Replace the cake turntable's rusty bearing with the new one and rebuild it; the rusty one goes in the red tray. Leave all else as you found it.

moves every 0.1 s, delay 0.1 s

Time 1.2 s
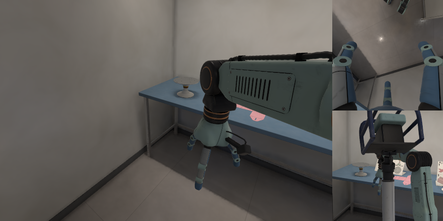C529 R529589335500600500400500497142t500418647i571541647m429541647e549520250 E499528

hold
R500498500
R500493500e500494500
R500487500e500486500
R500481500e500480500
R500477500e500479500
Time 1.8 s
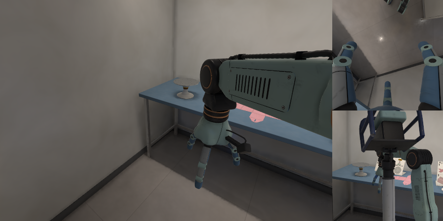C529 R529589335500600500400500497142t500418647i571541647m429541647e549521251 E499528

R500473501e500480500
R500475501e500480500
R500479500e500480500
R500479500e500479499
R500479500e500479499
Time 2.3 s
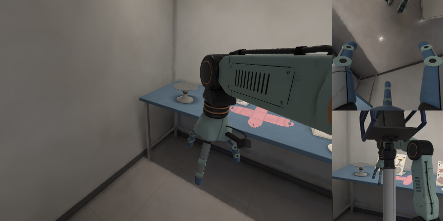C529 R529587336500600500400500497142t500418647i571541647m429541647e549521252 E499528

R500479501e500478500
R500479501501500500500e500477500
R500478501e500476499
R500479500e500476500
R500480500e500476501
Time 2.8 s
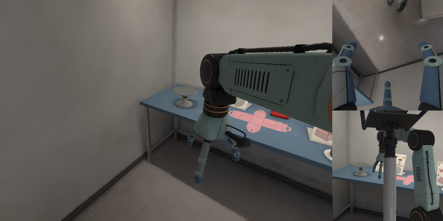C529 R529586337500600501400500497142t500418647i571541647m429541647e549520252 E499528

R500481500e499476501
R500483500e499476501
R500489500e499476502
R500495499499500500500e499484502
R500501499
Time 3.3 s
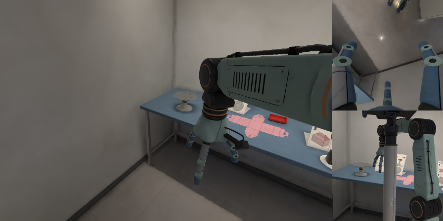C528 R528589338500600501400500497142t500418647i571541647m429541647e548519253 E499528

hold
hold
hold
hold
B502500500
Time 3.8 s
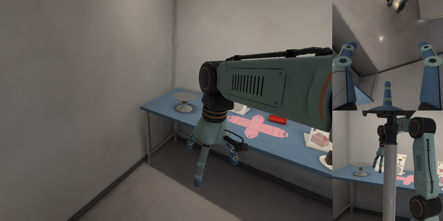C528 R528590338500600500400500497142t500418647i571541647m429541647e548518253 E499528

B505499500
B510497500
B515496499
B521495499
B526494499
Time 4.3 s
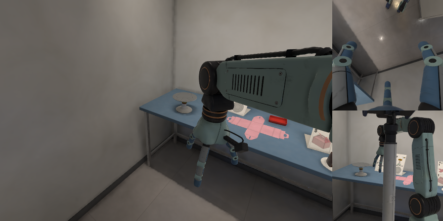C528 R528590338500600500400500497142t500418647i571541647m429541647e548518252 E499528

B532492499
B536491499
B540490499
B545489499
B549488499
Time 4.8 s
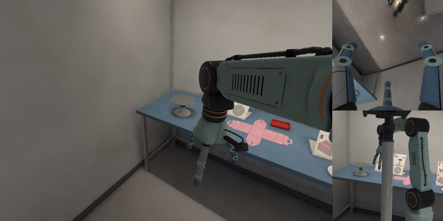C528 R528590338500600500400500497142t500418647i571541647m429541647e548518251 E499528

B552487499
B555486498
B558485498
B562484498
B564484498
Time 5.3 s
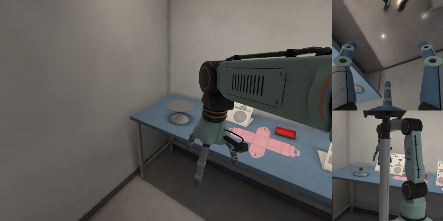C528 R528590338500600500400500497142t500418647i571541647m429541647e548518250 E499528

B567483498
B568483498
B570483498
B569483498
B571482498
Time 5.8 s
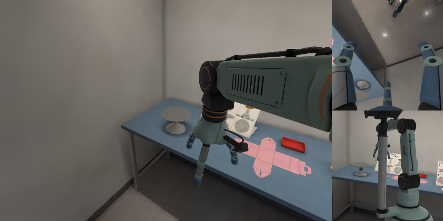C529 R528590338500600500400500497142t500418647i571541647m429541647e547518249 E499528

B571482498
B571482498
B571482498
B571483498
B570483498
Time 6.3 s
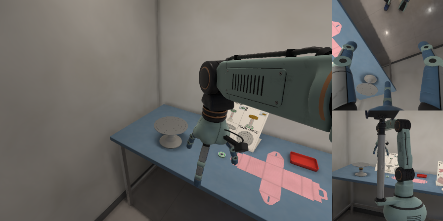C528 R528590338500600500400500497142t500418647i571541647m429541647e548518249 E499528

B567483498
B564484499
B562485499
B559485498
B555486498
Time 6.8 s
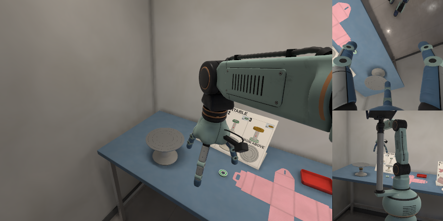C529 R528590337500600500400500497142t500418647i571541647m429541647e548518250 E499528

B552487498
B548488499
B543489499
B539490499
B535491499
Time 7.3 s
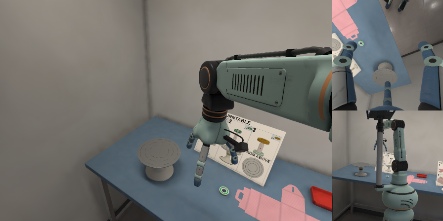C529 R528590337500600500400500497142t500418647i571541647m429541647e548518251 E499528

B531493499
B526494499
B520495499
B514496500
B509497500
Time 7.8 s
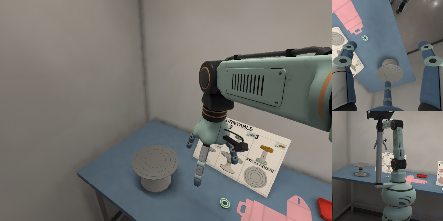C529 R528590337500600500400500497142t500418647i571541647m429541647e548518252 E499528

hold
hold
hold
hold
hold
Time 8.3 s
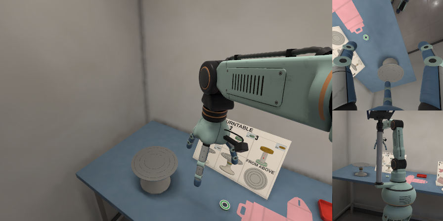C528 R529590338500600500400500497142t500418647i571541647m429541647e548518254 E499528

hold
hold
R500500500
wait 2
E495505
E475526
E448553
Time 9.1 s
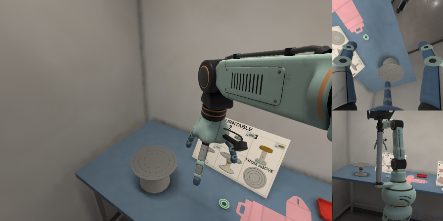C529 R527590338500600500400500496142t500418647i571541647m429541647e548518254 E498528

E430571
E433568
E455546
hold
hold
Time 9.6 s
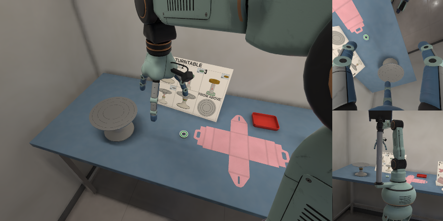C547 R493582343500600500406500466142t500418647i571541647m429541647e537510269 E481546

hold
hold
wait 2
R498503500501502501500t500507500i494497500m506497500
R495506501502504503500t500512500i490494500m510494500
R491510502504507506500t500511500i490494500m510494500
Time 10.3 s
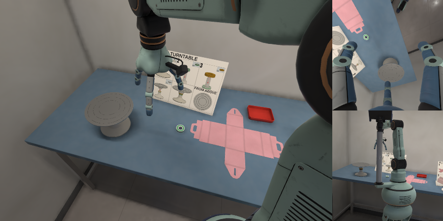C548 R490583344500600501406500466142t500420647i569540647m431540647e537510270 E480547

R488515503506510508500t500509499i491495499m509495499
R486517503506512510500t500506500i491495500m509495500
R486518503506514511500t500505500i490495500m510495500
R486518502505514511500t500505500i490494500m510494500
R486518502505514511500t500507500i490494500m510494500
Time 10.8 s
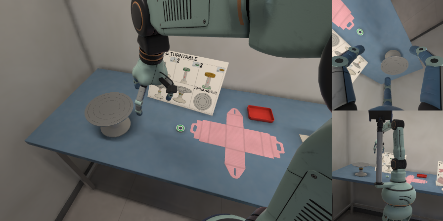C548 R483591345486598511402487485108t500435647i553531647m447531647e539509267 E480547

R485517502505514511500t500508500i490494500m510494500
R486517502504514511500t500508500i490494500m510494500
R486518502503514512500t500508500i490494500m510494500
R487519502504514512500t500509500i490494500m510494500
R486521501506513512500t500508500i489494500m511494500
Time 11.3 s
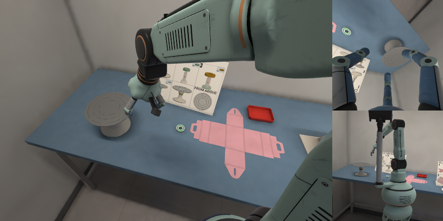C548 R475600347471592525406468509077t500447647i538522647m462522647e539509265 E480547

R484523501507510511500t500511500i489494500m511494500
R484525501509507510500t500512500i490494500m510494500
R483526502511504509500t500512500i495497500m505497500
R484526501513502508500t500513500i497498500m503498500
R484526499514500507500t500503499i495497498m505497498
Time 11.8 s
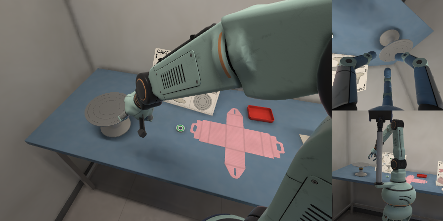C548 R466613348459580543417448518044t500464647i523513647m477513647e536510268 E480547

R485524497513501508500t500511496i483490492m517490492
R486523497511504509500t500504499i496498499m504498499
R488521497508507511500t500513497i489494495m511494495
R490518497505509513500t500500502i509505504m491505504
R493516497503510515500
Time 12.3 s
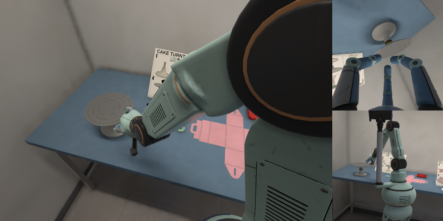C548 R459625348451562561428432511019t500477645i513508643m487508643e525514277 E480547

R494515498503510515500
R494514498503510515500
R495514497502510515500
R496513497503509516500
R496513497504509516500
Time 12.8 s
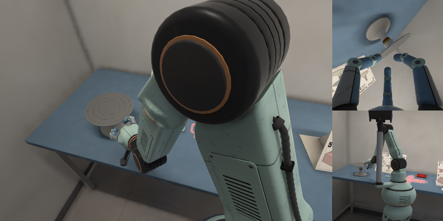C548 R455633346449545574452414519033t500475646i521512647m479512647e510522285 E480547

R496512496505508516500
R496511496506507516500
R497510496506506515500
R498509496506504514500
R499507496505503511500
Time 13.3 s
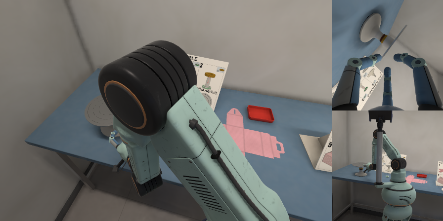C548 R453639345450523584482403516033t500475646i521512647m479512647e491537292 E480547

R500504497504502507500
hold
hold
R500500500
hold
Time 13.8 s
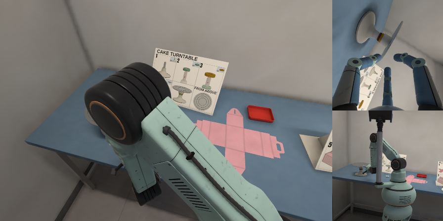C548 R453640344451512586494401511033t500475646i521512647m479512647e484545294 E480547

hold
R496501505501500501500
R493502512503500502500
R488503523506500503500
R484503531508500504500
R482504533509500505500
